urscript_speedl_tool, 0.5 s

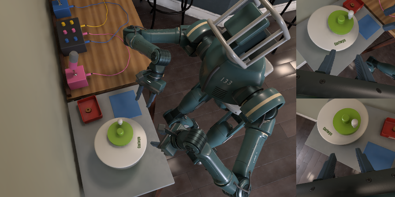R -3 878 482, -32 83 -45, -82 1 58, 47. L 55 866 313, -50 80 33, 56 1 83, 47. Base. Camera 1121, 2 87 49, 100 -2 0

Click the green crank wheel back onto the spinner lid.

speedl(in_tool([0.000, 0.000, 0.000, 0.00, 0.00, 0.00]), a=5) # right
rq_move(147) # right
speedl(in_tool([-0.001, 0.000, -0.002, 0.00, 0.00, 0.00]), a=5) # left
rq_move(146) # left
set_base([0.000, 0.000, 0.000])
